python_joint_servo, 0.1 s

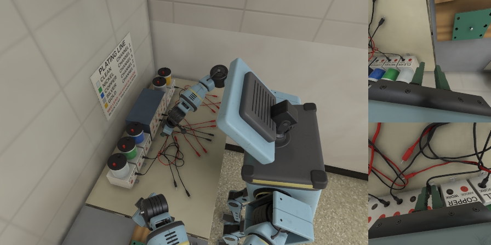R joints 114 35 -114 96 68 -57 70, 585 -185 73, 42 2 -91, -2 100 1, 11. L joints 127 67 -102 117 85 -69 32, 495 302 221, 40 -15 -91, 34 94 0, 26. Torso joints 469. Base. Camera 265 535 1109, 17 -62 -77, -96 -27 1
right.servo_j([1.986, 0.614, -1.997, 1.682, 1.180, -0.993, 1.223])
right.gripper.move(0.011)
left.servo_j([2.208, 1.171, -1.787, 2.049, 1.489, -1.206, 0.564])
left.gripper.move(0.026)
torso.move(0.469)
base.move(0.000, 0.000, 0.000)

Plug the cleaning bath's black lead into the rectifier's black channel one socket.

right.servo_j([1.967, 0.629, -2.035, 1.648, 1.160, -0.945, 1.212])
right.gripper.move(0.000)
left.servo_j([2.213, 1.172, -1.785, 2.051, 1.491, -1.209, 0.564])
torso.move(0.468)
